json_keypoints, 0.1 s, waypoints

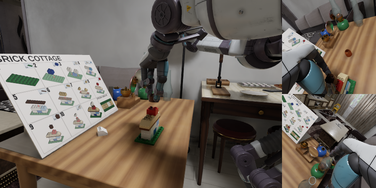R 579 -198 1094, 0 0 -100, 100 0 0, 119, tips 21 -14 152, 30 130 154, 6 130 155. L 677 258 899, 1 0 -100, -54 84 -1, 13, tips 21 -33 153, 23 -78 155, 9 -55 78. Camera 673 792 1024, 8 -97 -23, -100 -8 1
{"right": {"points": [579.7, -198.1, 1213.9, 510.0, -198.3, 1094.1, 649.0, -198.4, 1093.8], "thumb": [21.3, -13.6, 151.9], "index": [30.0, 129.6, 153.6], "middle": [5.7, 130.3, 154.5]}, "left": {"points": [676.1, 258.5, 1019.3, 668.3, 272.1, 899.2, 686.1, 244.1, 899.4], "thumb": [21.1, -33.4, 152.9], "index": [23.2, -78.4, 155.0], "middle": [9.1, -55.5, 78.5]}}

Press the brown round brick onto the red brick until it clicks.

{"right": {"points": [578.6, -197.7, 1214.5, 508.9, -197.6, 1094.6, 647.9, -197.6, 1094.4], "thumb": [21.2, -13.5, 151.9], "index": [30.0, 129.5, 153.6], "middle": [5.7, 130.2, 154.5]}, "left": {"points": [676.4, 258.6, 1013.1, 671.9, 265.8, 893.0, 682.8, 249.1, 893.2], "thumb": [24.5, -61.0, 144.9], "index": [27.9, -50.3, 144.8], "middle": [9.1, -55.6, 78.5]}}
